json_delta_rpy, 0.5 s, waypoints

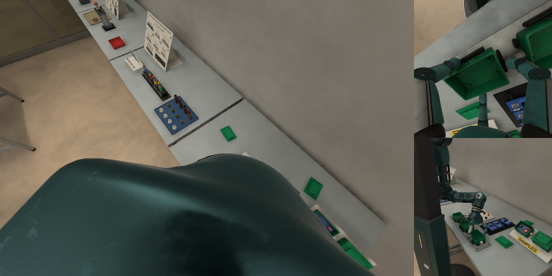R 56 -250 43, 0 -1 -100, 100 6 0, 96, tips 0 -56 152, 48 28 152, -49 28 152. Base. Camera 85 26 859, 39 19 -90, 43 -90 0

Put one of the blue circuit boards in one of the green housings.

{"arm": {"position": {"x": 1.2, "y": -0.5, "z": 24.7}, "rotation": {"roll": 0.0, "pitch": 0.0, "yaw": 0.2}, "thumb": {"thumb_x": 0.0, "thumb_y": 1.6, "thumb_z": 0.0}, "index": {"index_x": -1.4, "index_y": -0.2, "index_z": 0.0}, "middle": {"middle_x": 1.1, "middle_y": -0.4, "middle_z": 0.0}}, "base": {"forward": 0.1, "left": 0.0, "turn_left": 0.0}}
